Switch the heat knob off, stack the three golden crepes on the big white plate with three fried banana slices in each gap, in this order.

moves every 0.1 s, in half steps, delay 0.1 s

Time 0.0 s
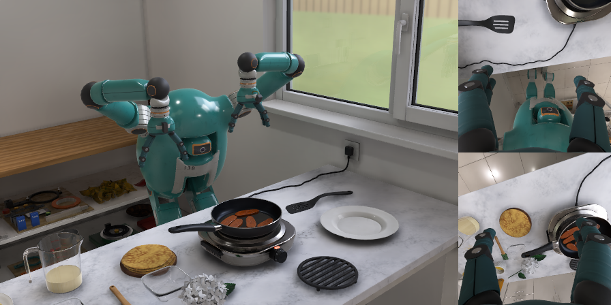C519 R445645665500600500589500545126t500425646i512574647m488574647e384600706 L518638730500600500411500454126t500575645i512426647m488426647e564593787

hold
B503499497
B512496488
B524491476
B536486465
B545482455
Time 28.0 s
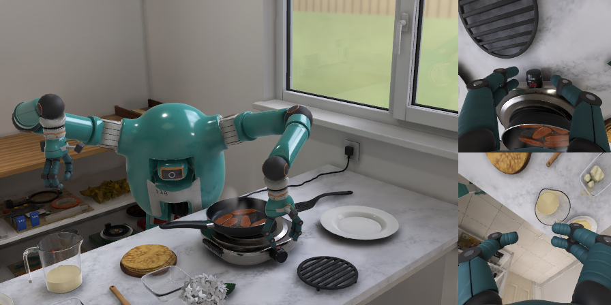C519 R376645615500600499483499401048t500467629i512532631m488532631e336610673 L538693612511599509411513457052t500535646i512467647m488466647e556619675

hold
hold
hold
R503502501500498500500 L500498500
R518510511497488499500 L498486501500496500500
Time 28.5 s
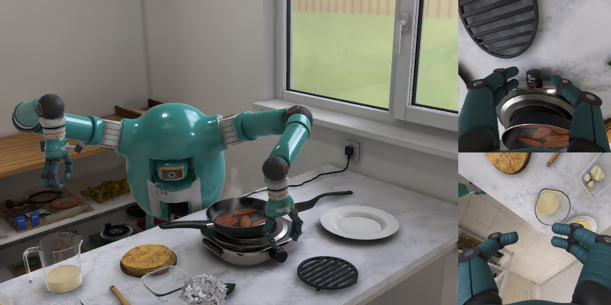C519 R376645615500600499483499401048t500467629i512532631m488532631e336610673 L538693612511599509411513457052t500535646i512467647m488466647e556619675

R537520522495478497500 L497470503499494503500
R550526530495472497500 L495458504499492504500
R557528534492468496500 L494454506499490504500
R559530533492466496500 L493452504499490504500
R557530534492464496500 L493452504499490504500e499480509
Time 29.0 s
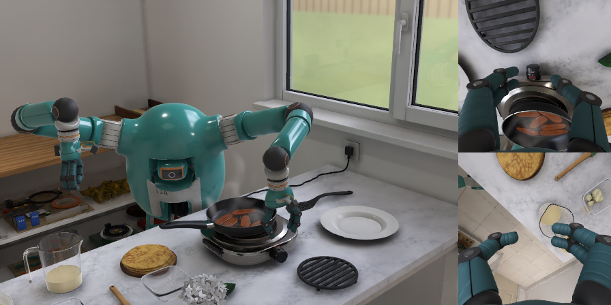C519 R388651622502600494507494400048t500467629i512532631m488532631e334612674 L537684613507599508414510451052t500535646i512467647m488466647e557615678

R557530534492464496500 L495452504499490503500e497478509
R557532534494466496500 L493452504499490503500e499482511
R555536533494466496500 L489454510499492504500e501482510
R552542531492466496500t500503501i500497500m500497500 L482458514499490504500t500496500i500503500m500504500
R547552529492466496500t500505500i500495499m500495499 L469464523499490504500t500496499m500503499
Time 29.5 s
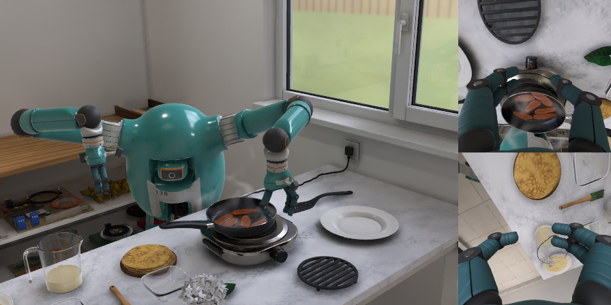C519 R402659629507599489535487407048t500467629i512532631m488532631e334614673 L535672614504600508417507444052t500535646i512467647m488466647e557611680

R542560526492466496500t500502500i500497500m500497500 L455468531499490504500t500497500m500503500
R535572522494466496500i500499500m500499500 L444472541499490504500t500496499i500504499m500503499
R530582522494466496500e497530490 L434478549499490504500t500499500i500501500m500501500
R525588519492466496500e494528494 L425484554499490504500t500501500
R522588516492468496500 L424486556499490504500i500499500
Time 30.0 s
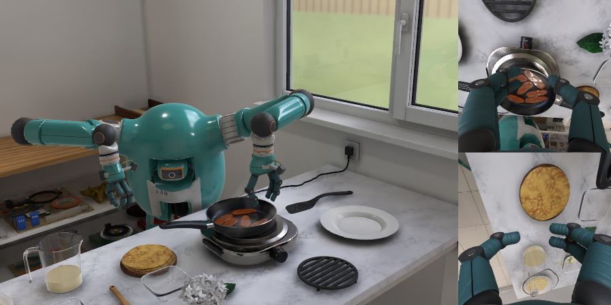C519 R413677636514598486562480424042t500470629i512529631m488529631e334621669 L522664623499600506423503436043t500530645i512471646m488470646e559607685

R519582515492470496500 L429488554499492504500
R516570512494474496500 L440490547499494504500e497482509
R509542508497486497500 L464494526
L486498509501498502500
hold
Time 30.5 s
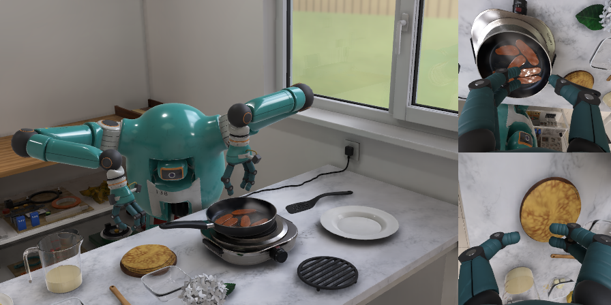C519 R418696639521597485578474443042t500470629i512529631m488529631e334629667 L505661636496600505427500431045t500532645i512470646m488470646e559603688

L502500499
hold
R500500500
hold
hold
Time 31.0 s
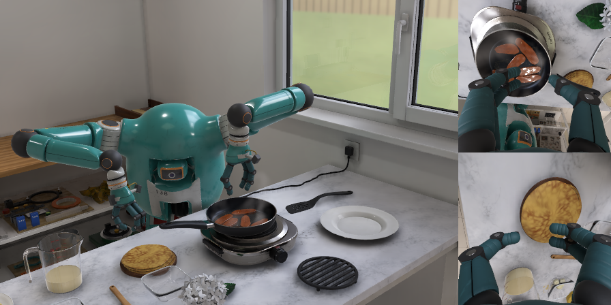C519 R418696639521597485578474443042t500470629i512529631m488529631e334629667 L505661636495600505428500431045t500532645i512470646m488470646e559603688

hold
hold
hold
hold
hold
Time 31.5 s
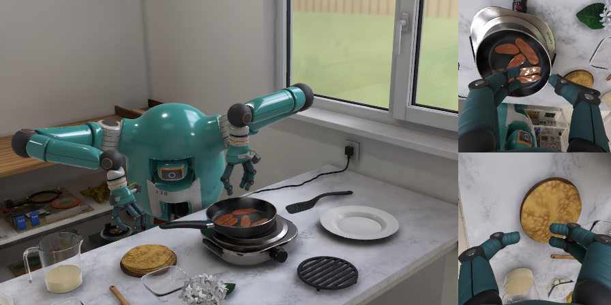C519 R418696639521597485578474443042t500470629i512529631m488529631e334629667 L505661636495600505428500431045t500532645i512470646m488470646e559603688

hold
hold
hold
hold
hold
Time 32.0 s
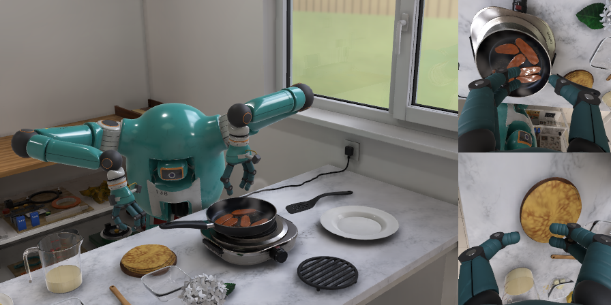C519 R418696639521597485578474443042t500470629i512529631m488529631e334629667 L505661636495600505428500431045t500532645i512470646m488470646e559603688

hold
hold
hold
hold
hold
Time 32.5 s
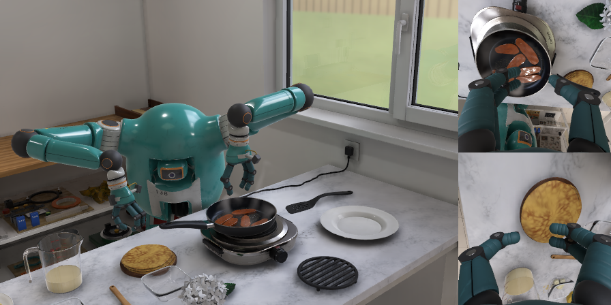C519 R418696639521597485578474443042t500470629i512529631m488529631e334629667 L505661636495600505428500431045t500532645i512470646m488470646e559603688

hold
hold
hold
hold
hold
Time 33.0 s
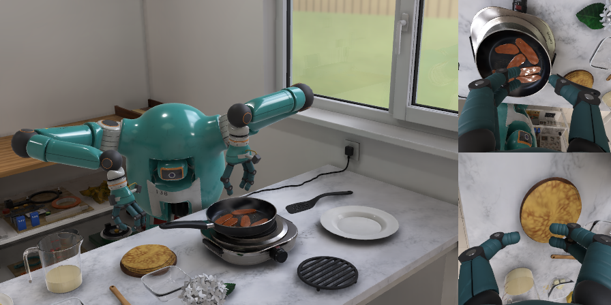C519 R418696639521597485578474443042t500470629i512529631m488529631e334629667 L505661636495600505428500431045t500532645i512470646m488470646e559603688

hold
hold
hold
hold
hold
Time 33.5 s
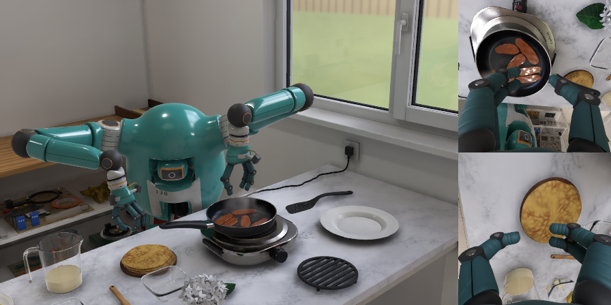C519 R418696639521597485578474443042t500470629i512529631m488529631e334629667 L505661636495600505428500431045t500532645i512470646m488470646e559603688

hold
hold
hold
hold
hold
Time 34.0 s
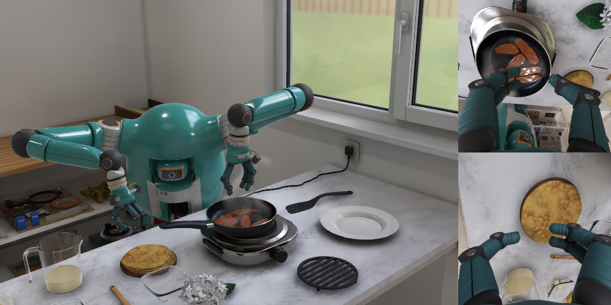C519 R418696639521597485578474443042t500470629i512529631m488529631e334629667 L505661636495600505428500431045t500532645i512470646m488470646e559603688

hold
hold
hold
hold
hold
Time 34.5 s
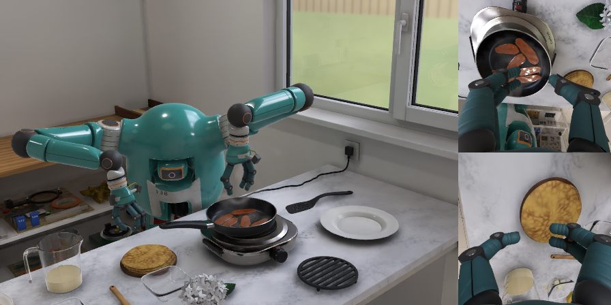C519 R418696639521597485578474443042t500470629i512529631m488529631e334629667 L505661636495600505428500431045t500532645i512470646m488470646e559603688

hold
hold
hold
hold
hold
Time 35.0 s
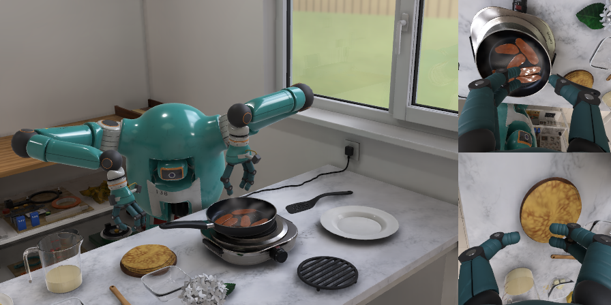C519 R418696639521597485578474443042t500470629i512529631m488529631e334629667 L505661636495600505428500431045t500532645i512470646m488470646e559603688

hold
hold
hold
hold
hold
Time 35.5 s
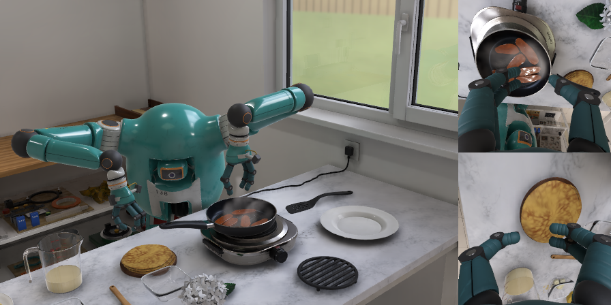C519 R418696639521597485578474443042t500470629i512529631m488529631e334629667 L505661636495600505428500431045t500532645i512470646m488470646e559603688

hold
hold
hold
hold
hold
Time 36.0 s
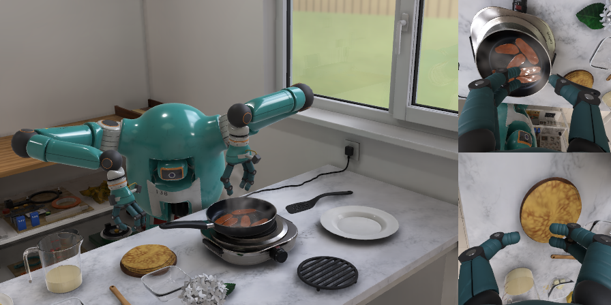C519 R418696639521597485578474443042t500470629i512529631m488529631e334629667 L505661636495600505428500431045t500532645i512470646m488470646e559603688

hold
hold
hold
hold
hold
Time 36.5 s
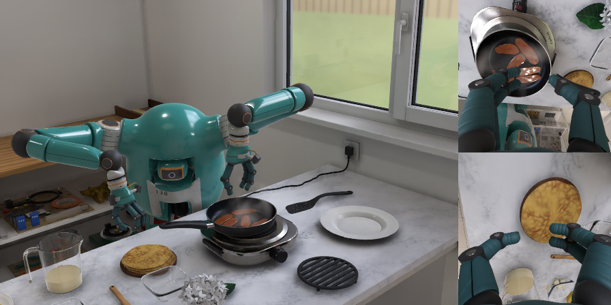C519 R418696639521597485578474443042t500470629i512529631m488529631e334629667 L505661636495600505428500431045t500532645i512470646m488470646e559603688

hold
hold
hold
hold
hold
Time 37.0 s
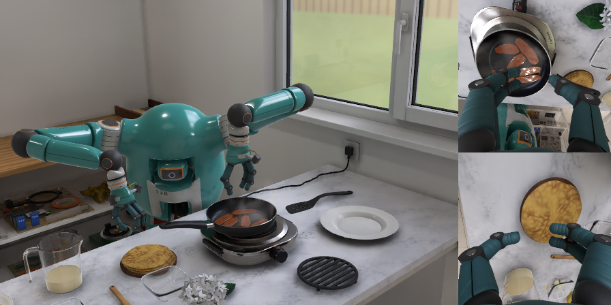C519 R418696639521597485578474443042t500470629i512529631m488529631e334629667 L505661636495600505428500431045t500532645i512470646m488470646e559603688

hold
hold
R499526498
R499552498
R500562500
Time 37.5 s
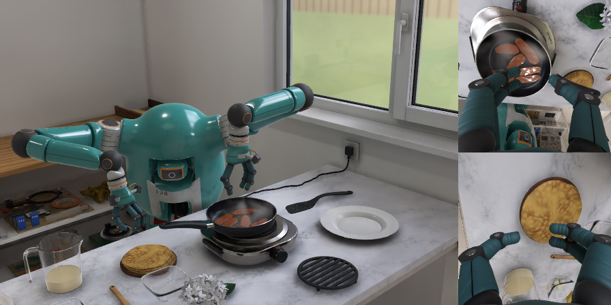C519 R418698639521597485578474443042t500470629i512529631m488529631e334630667 L505661636495600505428500431045t500532645i512470646m488470646e559603688

R501556497
R501548497
R500538500
R500520500
R500506500
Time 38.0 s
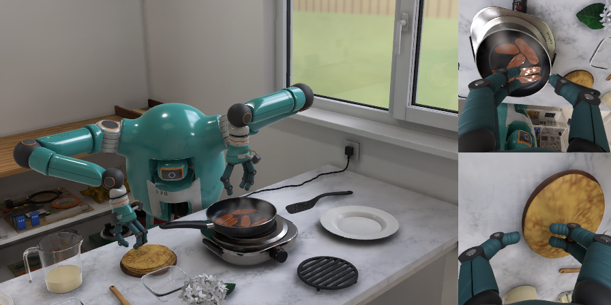C519 R418713639521597485578474443042t500470629i512529631m488529631e335638665 L505661636495600505428500431045t500532645i512470646m488470646e559603688

hold
hold
R500500500
hold
R502502499
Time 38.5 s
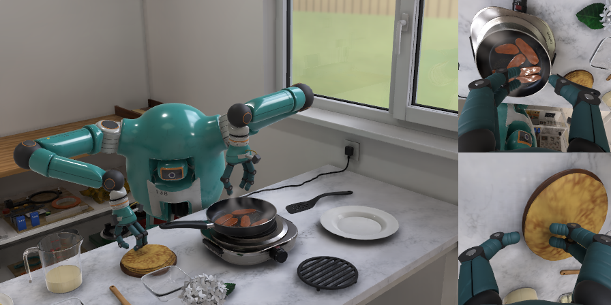C519 R418713639521597485578474443042t500470629i512529631m488529631e335638665 L505661636495600505428500431045t500532645i512470646m488470646e559603688

R503506501
R501506502
R500506500
R500506500
R500506500
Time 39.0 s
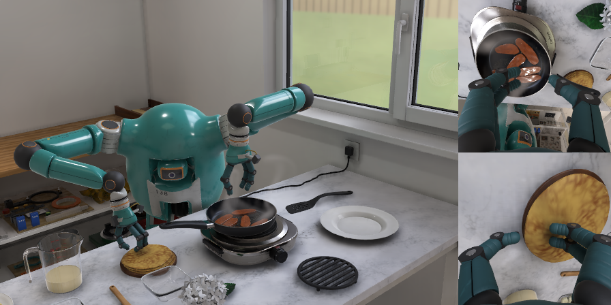C519 R419714639521597485578474443042t500470629i512529631m488529631e336639664 L505661636495600505428500431045t500532645i512470646m488470646e559603688

R500506500
R500506500
R500506500
R500506500
R500506500
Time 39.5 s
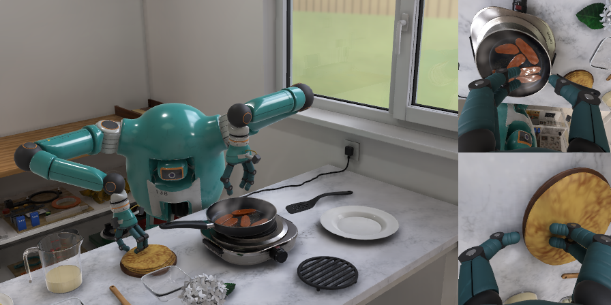C519 R419716639521597485578474443042t500470629i512529631m488529631e336640664 L505661636495600505428500431045t500532645i512470646m488470646e559603688

R500506500
hold
hold
R500500500
hold
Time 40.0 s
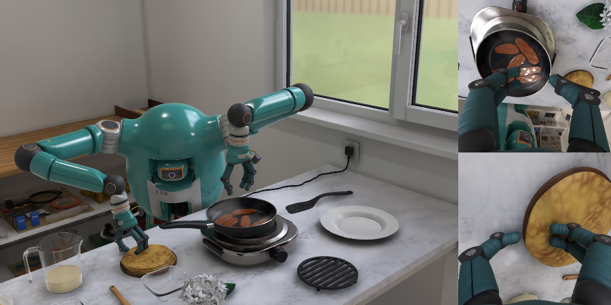C519 R419717639521597485578474443042t500470629i512529631m488529631e336641664 L505661636495600505428500431045t500532645i512470646m488470646e559603688

hold
hold
hold
hold
hold
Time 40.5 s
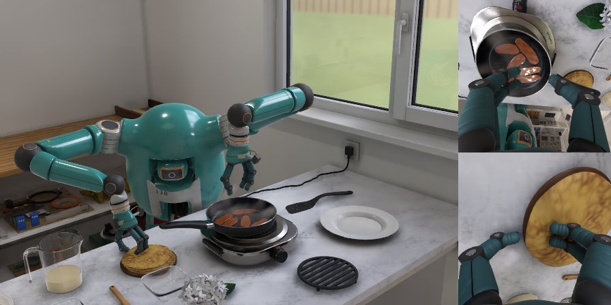C519 R419716639521597485578474443042t500470629i512529631m488529631e336641664 L505661636495600505428500431045t500532645i512470646m488470646e559603688

hold
hold
hold
hold
hold
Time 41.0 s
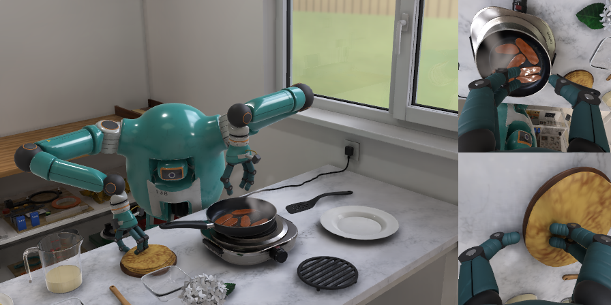C519 R419716639521597485578474443042t500470629i512529631m488529631e336641664 L505661636495600505428500431045t500532645i512470646m488470646e559603688

hold
hold
hold
hold
Rm500500499
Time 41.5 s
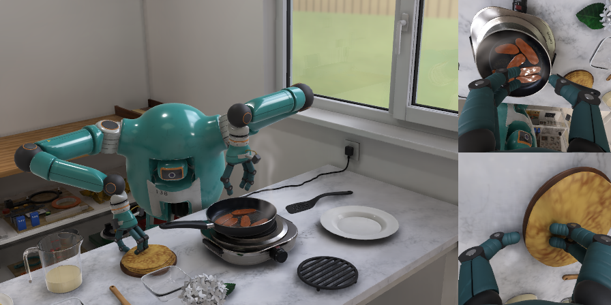C519 R419716639521597485578474443042t500470629i512529631m488529631e336641664 L505661636495600505428500431045t500532645i512470646m488470646e559603688

Ri500500499
hold
hold
hold
Ri500500501m500500501
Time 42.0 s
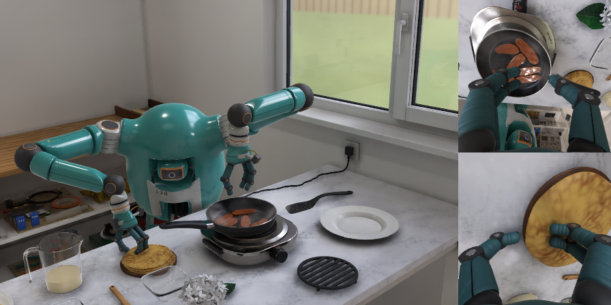C519 R419716639521597485578474443042t500470629i512529630m488529630e336641664 L505661636495600505428500431045t500532645i512470646m488470646e559603688

hold
hold
hold
hold
hold
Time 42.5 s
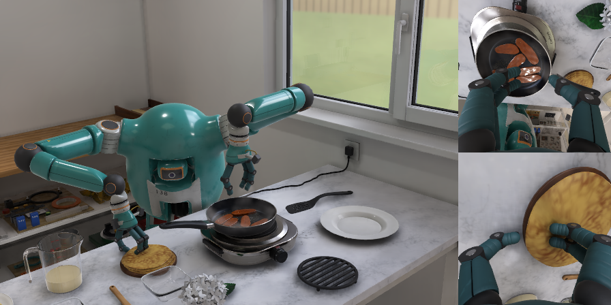C519 R419716639521597485578474443042t500470629i512529631m488529631e336641664 L505661636495600505428500431045t500532645i512470646m488470646e559603688

hold
hold
hold
hold
hold
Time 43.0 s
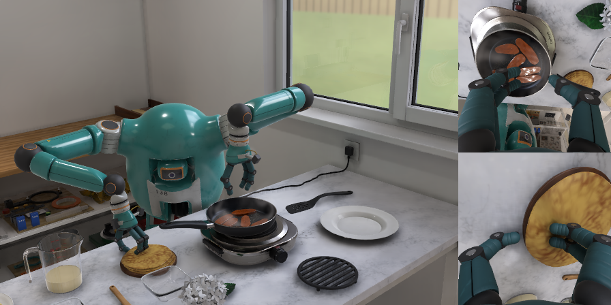C519 R419716639521597485578474443042t500470629i512529631m488529631e336641664 L505661636495600505428500431045t500532645i512470646m488470646e559603688

hold
hold
hold
hold
Rm500500501
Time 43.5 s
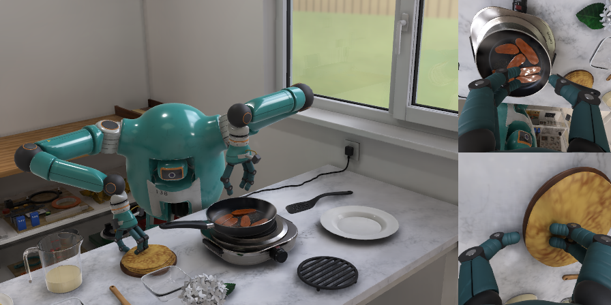C519 R419716639521597485578474443042t500470629i512529631m488529631e336641664 L505661636495600505428500431045t500532645i512470646m488470646e559603688

hold
hold
hold
hold
hold
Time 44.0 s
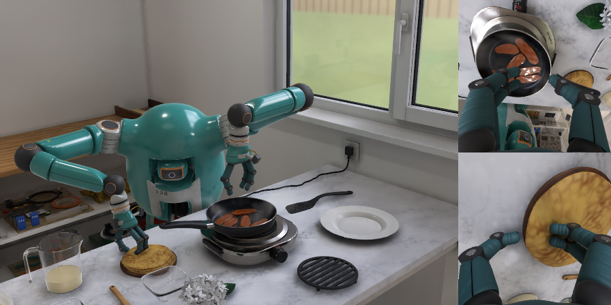C519 R419716639521597485578474443042t500470629i512529631m488529631e336641664 L505661636495600505428500431045t500532645i512470646m488470646e559603688

Rm500500499
hold
hold
hold
hold
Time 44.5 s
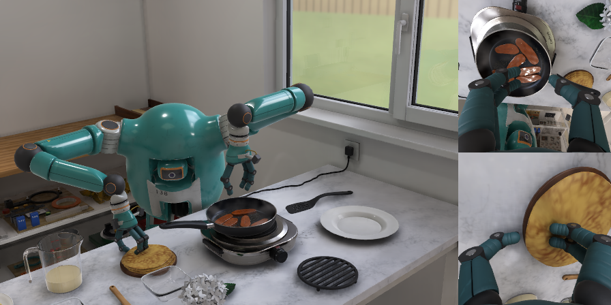C519 R419716639521597485578474443042t500470629i512529631m488529630e336641664 L505661636495600505428500431045t500532645i512470646m488470646e559603688

hold
hold
hold
Rm500500501
hold
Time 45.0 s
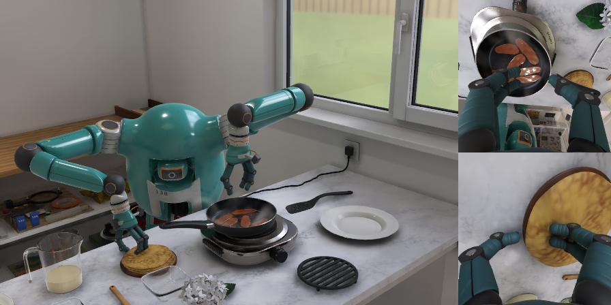C519 R419716639521597485578474443042t500470629i512529631m488529630e336641664 L505661636495600505428500431045t500532645i512470646m488470646e559603688

hold
hold
hold
hold
hold
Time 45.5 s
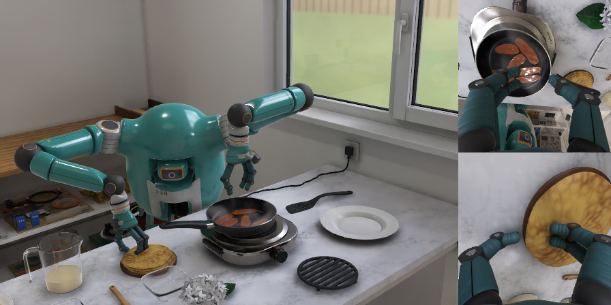C519 R419716639521597485578474443042t500470629i512529631m488529631e336641664 L505661636495600505428500431045t500532645i512470646m488470646e559603688

hold
hold
Rm500500499
hold
hold
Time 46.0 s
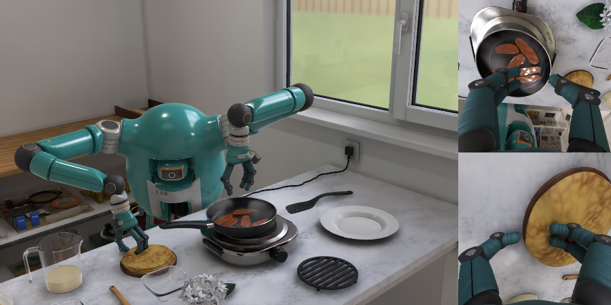C519 R419716639521597485578474443042t500470629i512529631m488529631e336641664 L505661636495600505428500431045t500532645i512470646m488470646e559603688

hold
hold
hold
Rm500500501
R498498501500498500500t500501500i500499500
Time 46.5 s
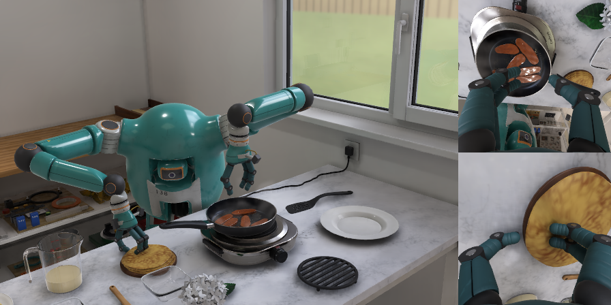C519 R419716639521597485578474443042t500470629i512529631m488529630e336641664 L505661636495600505428500431045t500532645i512470646m488470646e559603688

R497492499t500503499i500498499m500498500
R497488497t500501500i500499500m500499500
Rt500503499i500498499m500498499
R500498500501500502500t500500501i500499500m500499500
Rt500501500m500498500
